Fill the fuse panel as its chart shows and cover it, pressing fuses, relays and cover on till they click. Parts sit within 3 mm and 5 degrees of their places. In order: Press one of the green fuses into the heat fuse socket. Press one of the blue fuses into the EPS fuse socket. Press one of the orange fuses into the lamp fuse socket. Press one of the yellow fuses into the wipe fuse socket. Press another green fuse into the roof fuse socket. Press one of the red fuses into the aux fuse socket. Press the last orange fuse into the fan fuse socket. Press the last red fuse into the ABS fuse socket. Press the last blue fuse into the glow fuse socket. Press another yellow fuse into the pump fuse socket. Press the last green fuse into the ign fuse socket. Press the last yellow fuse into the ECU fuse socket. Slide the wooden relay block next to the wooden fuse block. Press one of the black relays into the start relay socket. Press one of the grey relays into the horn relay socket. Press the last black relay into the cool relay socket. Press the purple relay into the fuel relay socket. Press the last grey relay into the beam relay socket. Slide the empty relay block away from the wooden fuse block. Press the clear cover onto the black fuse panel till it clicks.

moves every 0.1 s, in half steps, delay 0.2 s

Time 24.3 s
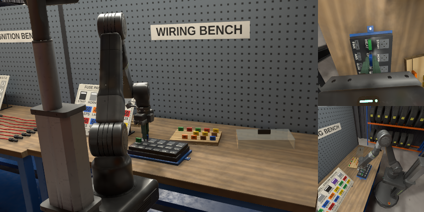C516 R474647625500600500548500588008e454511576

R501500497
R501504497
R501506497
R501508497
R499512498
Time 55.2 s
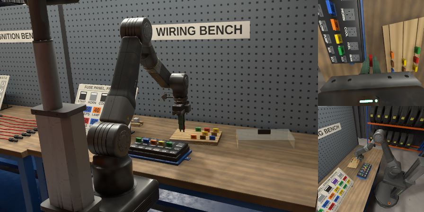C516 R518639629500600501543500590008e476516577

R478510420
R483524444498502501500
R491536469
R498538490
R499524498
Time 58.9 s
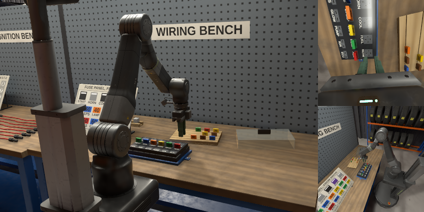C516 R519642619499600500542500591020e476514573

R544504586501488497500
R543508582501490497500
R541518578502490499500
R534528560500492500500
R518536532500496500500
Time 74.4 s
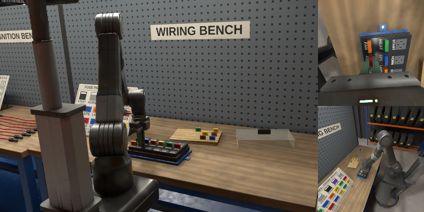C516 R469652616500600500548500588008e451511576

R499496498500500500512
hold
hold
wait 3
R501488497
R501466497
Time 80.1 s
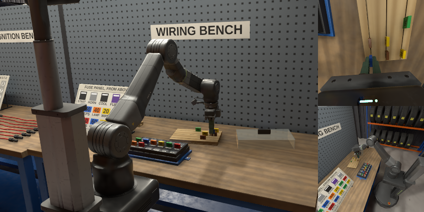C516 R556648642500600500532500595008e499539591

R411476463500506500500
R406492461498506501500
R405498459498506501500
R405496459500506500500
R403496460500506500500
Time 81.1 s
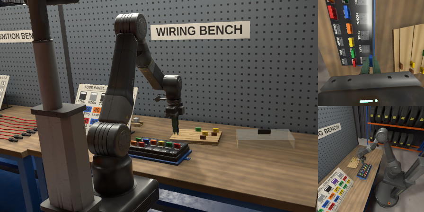C516 R508639623500600501542499591008e471513574

R408498460501506502500
R413500463501506502500
R429512469
R450524478500504500500
R476534488
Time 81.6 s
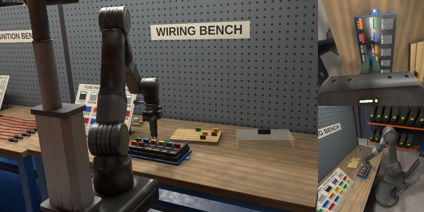C516 R483639613500600500547500588008e458506565

R494538496501500502500
R500524500
hold
hold
R501500497
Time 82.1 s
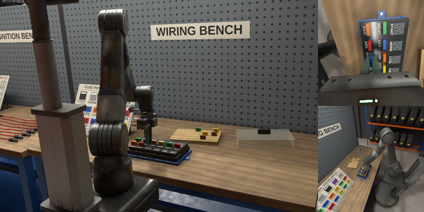C516 R478647611500600500548500588008e456508570

hold
R499502498
R497502499
hold
hold
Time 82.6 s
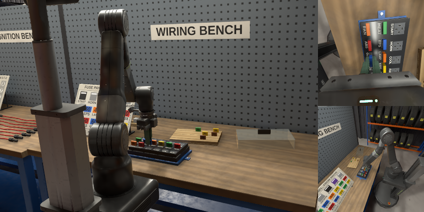C516 R478647611500600500548500588008e456508570

hold
hold
hold
R502500499
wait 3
R499504498
R499510498
R499514498
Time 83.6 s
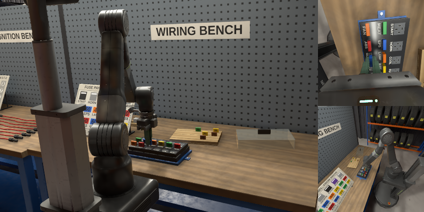C516 R478648611500600500548500588008e456509570

R501516497
R501520497
R499522498
R499522498
hold
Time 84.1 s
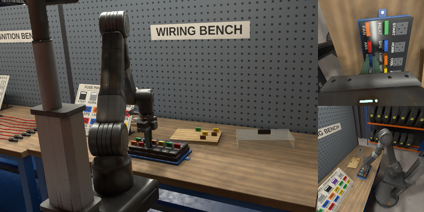C516 R478651611500600501548500588008e457510573

R499506498
R499498498
R499496498
hold
hold
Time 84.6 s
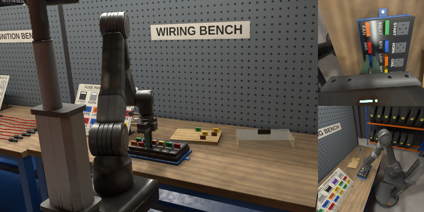C516 R478652611500600500548500588008e457511574

R499496498500500500512
hold
hold
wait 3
R501490497
R501470497
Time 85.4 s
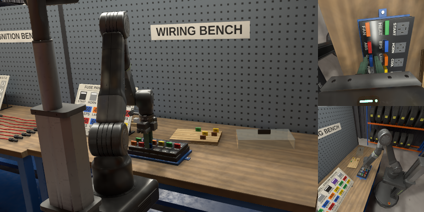C516 R478651611500600500548500588020e457510574

R514458507
R538458523500498500500
R560468540500494500500
R575486551500494500500
R581500555499494498500
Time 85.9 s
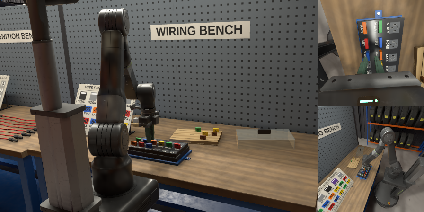C516 R482644613500600500547500588020e458508568

R583504554499492498500
R583502554500492500500
R583502554500494500500
R581502555500494500500
R581502555502494499500
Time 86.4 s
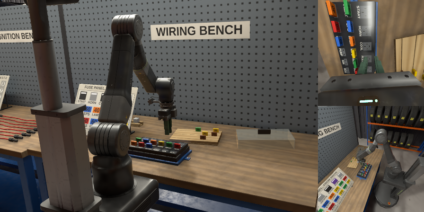C516 R504643629500600500541500591020e469515578

R581502553501494497500
R581502553501494497500
R581500555502494499503
R581500555500492500500
R581508553500492500500
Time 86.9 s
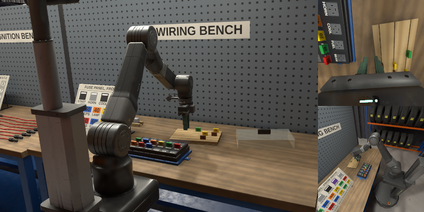C516 R527643644500600500536500593020e482526588

R577516550502494499500
R560526540502496499500
R530534520
R509530507
R500512500501500497500
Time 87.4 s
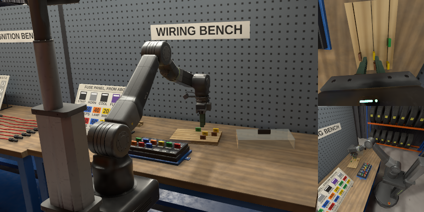C516 R548647658499600500530500595023e494543598

hold
hold
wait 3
R497498499
hold
hold
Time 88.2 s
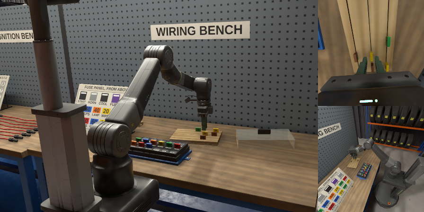C516 R550651659500600500530500595023e495546600

hold
R502512499500502500500
R504526500500506500500
R503534501
R500534500
R499522498
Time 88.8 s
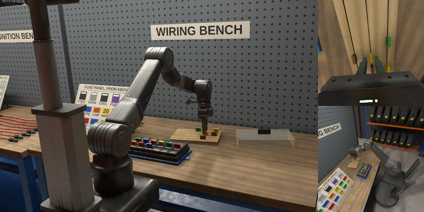C516 R550655660500600500532500595023e496548601

hold
hold
R499498498500500500477
hold
hold
hold
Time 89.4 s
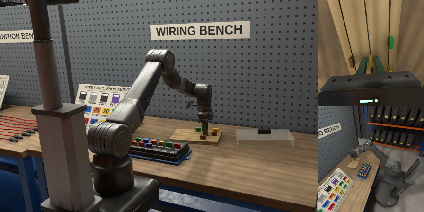C516 R550659660500600500532500595023e497551602

R497494499
R497476499
R497452497
R492426492
R480412482
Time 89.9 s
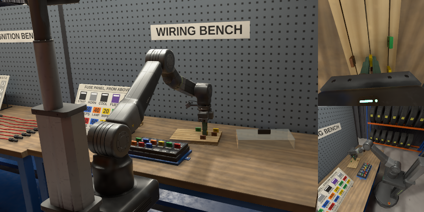C516 R550657660500600500532500595008e497550601

R453432461500504500500
R429462439500506500500
R418484428500506500500
R417492426498506501500
R415498427498506501500
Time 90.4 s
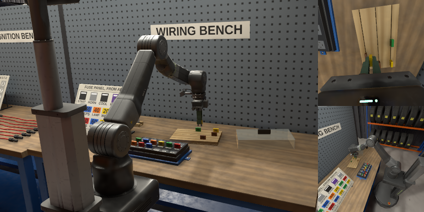C516 R541640652500600500535499594008e488533592

R415498427500508500500
R415496425501508502500
R416496424499506503500
R415496427498506501500
R415496427500506500500
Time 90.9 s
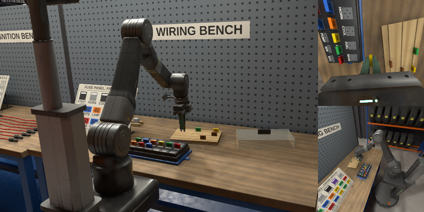C516 R517639631500600501541499591008e475517578

R417498426500506500500
R421500429498506501500
R432508442499506503500
R449520456501504502500
R475534476
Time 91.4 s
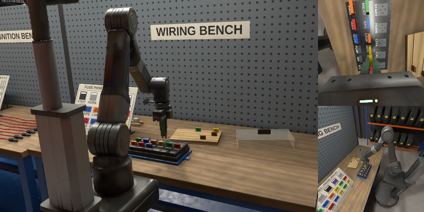C516 R495639611501600500546500589008e463507565

R492540492
R499528498
hold
R499500498
hold
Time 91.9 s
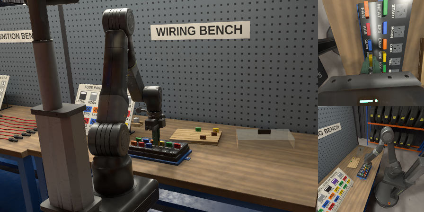C516 R488647606500600500548500588008e461508568

hold
hold
R501500497
R501502497
R500502500
hold
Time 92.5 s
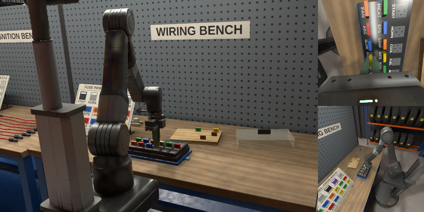C516 R488647606500600500548500588008e461508568

hold
hold
R499504498
R499510498
R499514498
R501516497
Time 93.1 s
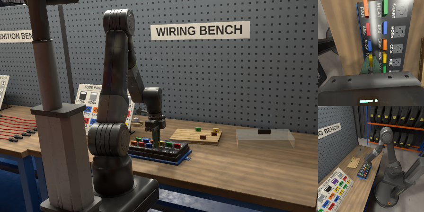C516 R488648606500600500548500588008e462508569

R499520498
R499522498
R499522498
R499516498
R499506498
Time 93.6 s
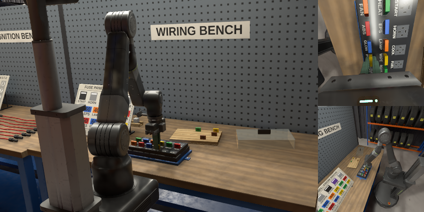C516 R488652606500600500548500588008e462510573

R499498498
R499496498
hold
hold
R499496498500500500512
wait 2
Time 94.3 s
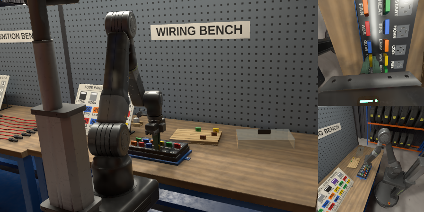C516 R488652606500600500548500588008e462510573

hold
R499488498
R499468498
R512456512
R531458537500498500500
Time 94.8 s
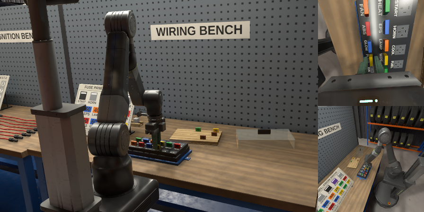C516 R488651606500600500548500588020e462510571

R546472559500496500500
R557488574500494500500
R564500580500492500500
R564504580500492500500
R564502580500494500500
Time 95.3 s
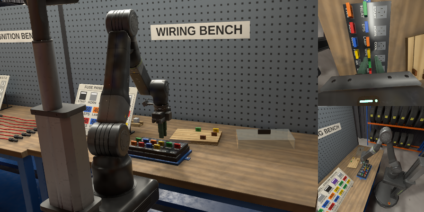C516 R497642618500600500545500589020e465510571

R564502580502494499500
R563502578501494497500
R561502579499494498500
R562502580500494500500
R564502580502492499500
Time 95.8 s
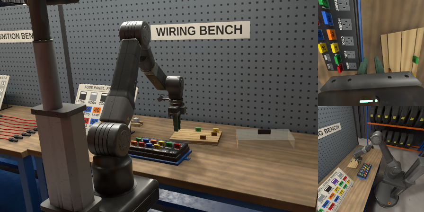C516 R515643640500600500539500592020e475521585

R563500578502492499503
R561500579502494499500
R561506579502494499500
R560516577502494499500
R546526559502494499500
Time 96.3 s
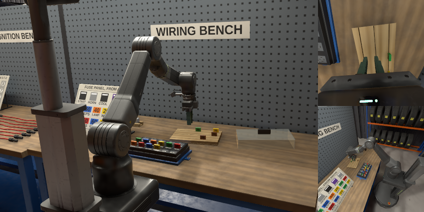C516 R533643663500600500533501594020e485538599

R526536530
R508528510
R501512502
hold
hold
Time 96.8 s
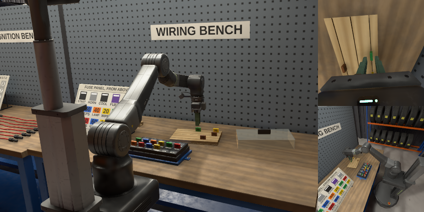C516 R543651676500600500529500596023e491556608

R498512501500506500500
R497526503500508500500
R499534503500506500500
R499534498
R498522496
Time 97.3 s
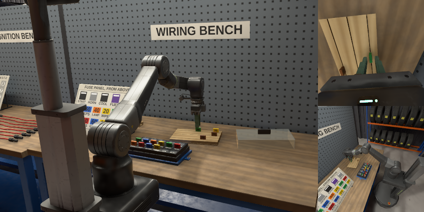C516 R543654677500600500532500595023e492558609

hold
hold
R499498498500500500477
hold
hold
hold
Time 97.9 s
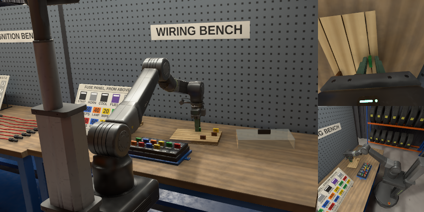C516 R543659677500600500534500594023e492561610

hold
hold
R499494498
R499478498
R498456496
R494428492
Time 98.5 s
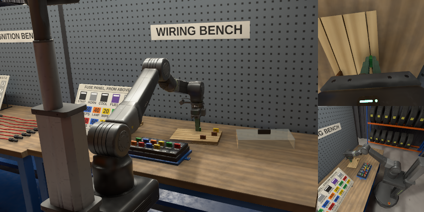C516 R543659677500600500534500594008e492560610

R488414481
R473430455500502500500
R457460427500504500500
R448480411500506500500
R444490408498506501500
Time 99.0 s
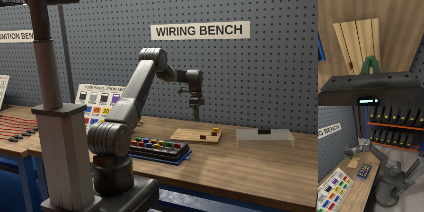C516 R540642672500600500534500594008e489547603

R444496408498506501500
R444498408
R446498406500504500500
R446496406500506500500
R444496408498506501500
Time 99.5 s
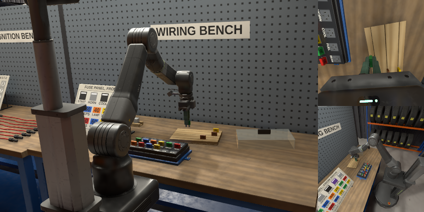C516 R525640648500600500539500592008e480525588

R444496408498506501500
R446498408498506501500
R446498408500506500500
R445498410500506500500
R449500413500506500500
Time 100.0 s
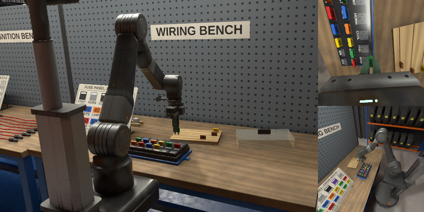C516 R510639622500600500544500590008e471512573

R457510429
R470522450499502503500
R485534474
R494538492
R499526498
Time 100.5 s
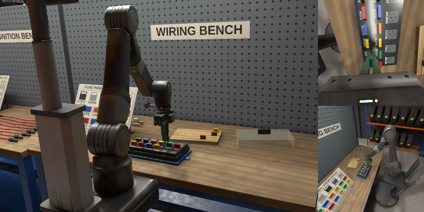C516 R498642601500600500548500588008e465506562

hold
hold
hold
R496502502
R494504502
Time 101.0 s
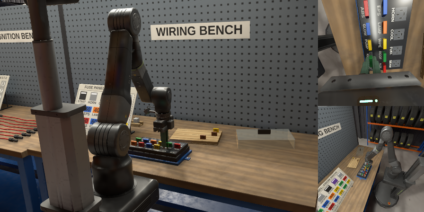C516 R497647600499600500548500588008e467508566

hold
hold
hold
R499504498
R499510498
R499514498
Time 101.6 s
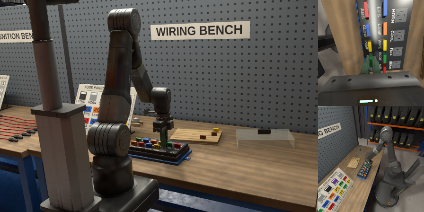C516 R496648601499600500548500588008e466508567

R500516500
R499520498
R499522498
R499522498
hold
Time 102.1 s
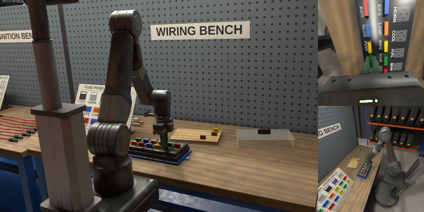C516 R496651601500600500548500588008e468510570

R499506498
R499498498
R499496498
hold
hold
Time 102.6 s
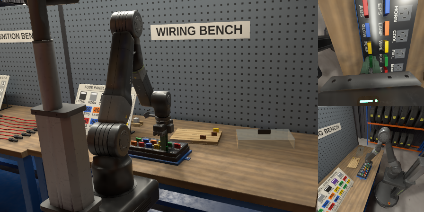C516 R496652601499600500548500588008e468510571

R499496498499500498512
hold
hold
hold
R499486498
R499464498
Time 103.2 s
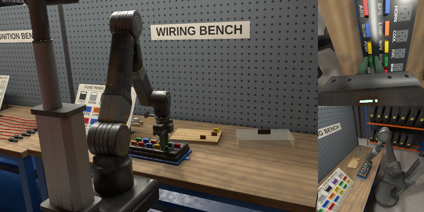C516 R496651601500600500548500588020e468510571

R514454514
R540460540500496500500
R562476561500494500500
R574492573500494500500
R577500576500494500500
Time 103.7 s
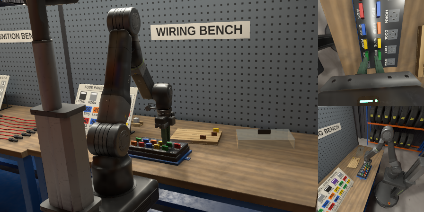C516 R501643605500600500547500588020e467508566

R577502576500494500500
R577502576502494499500
R577502576502494499500
R577502576500494500500
R577502576500494500500
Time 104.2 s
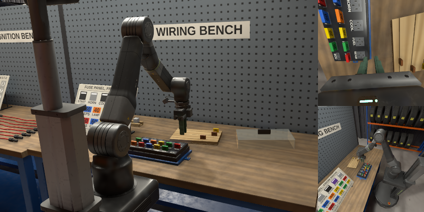C516 R522643626500600500542500591020e479518578

R577502576501494497500
R577500576501494497500
R577500576502492499500
R577502576502492499500
R576506574502494499503
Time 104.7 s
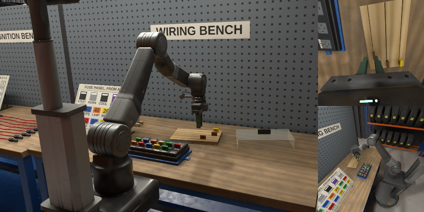C516 R544643648500600499536501593020e491534591

R575512575502494499500
R558524560502494499500
R531536533
R512530512
R503512503
